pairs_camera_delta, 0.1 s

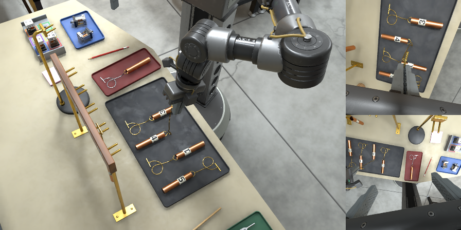R -195 -310 876, -4 52 85, -81 -52 28, 110. L 12 -16 1046, -21 59 78, 86 -27 44, 3. Base. Camera 1080, 4 -52 -85

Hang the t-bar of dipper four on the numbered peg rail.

R: position x=+0 y=+1 z=+0 | L: position x=-26 y=-17 z=-51 rotation rx=-2.3 ry=-3.6 rz=+0.9 grip=-3 | base forward=+0 left=+0 turn_left=+0.0
